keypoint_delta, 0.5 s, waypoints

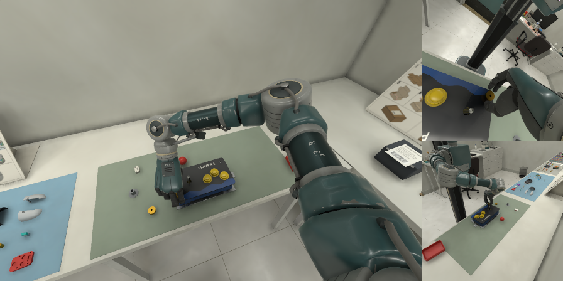R -103 535 280, 1 100 0, 14 0 -99, 29, tips 15 25 124, 24 69 126, 7 69 126, -10 40 66, -22 39 59. Base. Head -20 46. Camera 600, 0 72 69, 100 0 0

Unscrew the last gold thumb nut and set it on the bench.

R500501500546499476457500526t500502500i500497500m500497500r500500500l500500500 B500500500
